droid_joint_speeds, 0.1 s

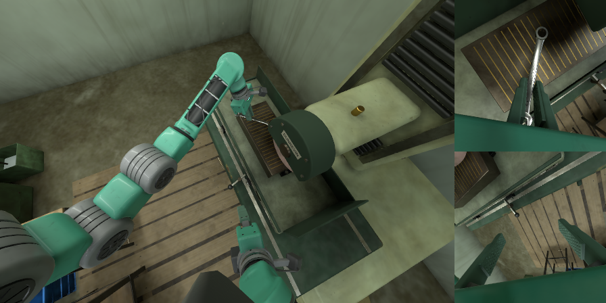R joints -40 -59 62 125 126 139 -153, 237 -38 1148, 27 22 -94, -61 -72 -34, 104. L joints 4 15 60 25 63 -115 -38, 611 179 1055, 11 -41 -91, -97 -25 0, 13. Torso joints 429. Base. Camera 245 34 1626, 29 22 -93, 60 -80 0

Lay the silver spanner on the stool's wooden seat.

[-0.02, -0.01, -0.01, 0.01, 0.00, 0.00, 0.02, 0.00, 0.44, -0.28, 0.19, 0.15, -0.13, 0.16, 0.30, 1.00, 0.000, 0.000, 0.000, 0.00]
